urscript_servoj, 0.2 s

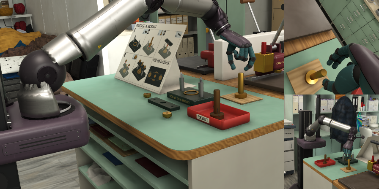R joints -2 61 35 45 -68 77 88, 756 83 120, 0 0 -100, 59 -81 0, 31, tips 15 24 124, 24 70 125, 7 70 125, -10 40 66, -21 39 59. Torso joints 621. Camera -53 -908 382, 38 89 -27, 91 -41 -7
servoj([-0.0396, 1.0654, 0.6093, 0.7800, -1.1867, 1.3418, 1.5320])
rq_move(172)
set_thumb([0.015, 0.024, 0.124])
set_index([0.024, 0.070, 0.125])
set_middle([0.007, 0.070, 0.125])
set_ring([-0.010, 0.040, 0.066])
set_little([-0.021, 0.039, 0.059])
set_torso([0.621])

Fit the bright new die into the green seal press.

servoj([-0.0339, 1.0833, 0.6253, 0.7808, -1.2090, 1.3356, 1.5447])
rq_move(171)
set_thumb([0.015, 0.023, 0.124])
set_middle([0.006, 0.070, 0.125])
